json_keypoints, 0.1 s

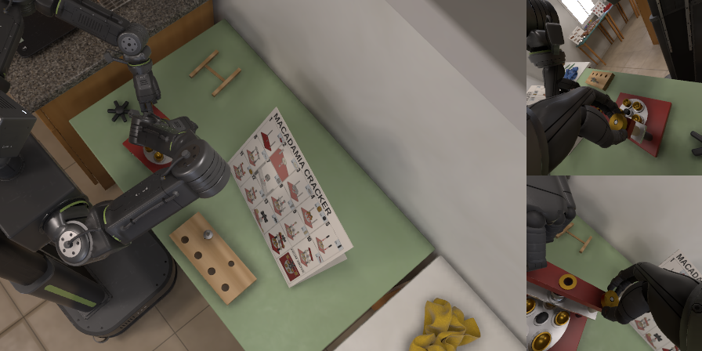R 431 -63 167, 0 0 -100, 99 -13 0, 25, tips 12 20 104, 20 58 105, 5 58 105, -8 36 47, -18 35 42. L 418 81 165, 1 1 -100, 46 89 1, 25, tips 14 -21 104, 21 -58 105, 5 -59 105, -8 -36 47, -18 -35 43. Base. Camera 155 -612 1550, 25 21 -94, 74 -67 4
{"right": {"points": [431.2, -62.5, 287.4, 408.3, -59.8, 167.5, 453.1, -65.5, 167.3], "thumb": [11.6, 19.9, 104.3], "index": [20.3, 57.6, 105.5], "middle": [4.5, 57.6, 105.1], "ring": [-8.4, 36.1, 46.6], "little": [-18.2, 35.2, 42.3]}, "left": {"points": [417.5, 79.6, 285.4, 428.7, 100.6, 165.7, 408.1, 60.9, 165.2], "thumb": [13.6, -21.2, 104.2], "index": [20.7, -57.8, 105.2], "middle": [5.3, -59.2, 105.5], "ring": [-8.5, -35.7, 47.1], "little": [-18.4, -34.9, 43.1]}, "base": [0.0, 0.0, 0.000]}

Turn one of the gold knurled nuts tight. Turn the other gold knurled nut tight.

{"right": {"points": [430.9, -63.8, 286.8, 408.4, -74.3, 166.9, 451.6, -52.5, 166.7], "thumb": [11.6, 17.9, 104.3], "index": [20.1, 59.0, 105.4], "middle": [4.5, 58.8, 104.9], "ring": [-8.4, 36.3, 46.3], "little": [-17.9, 35.2, 42.3]}, "left": {"points": [419.3, 79.8, 285.8, 416.8, 104.1, 165.9, 422.7, 56.4, 165.7], "thumb": [13.5, -19.6, 104.2], "index": [19.7, -59.8, 105.2], "middle": [5.3, -61.2, 105.5], "ring": [-8.6, -36.0, 47.0], "little": [-18.1, -34.9, 43.1]}, "base": [0.0, -0.1, 0.000]}
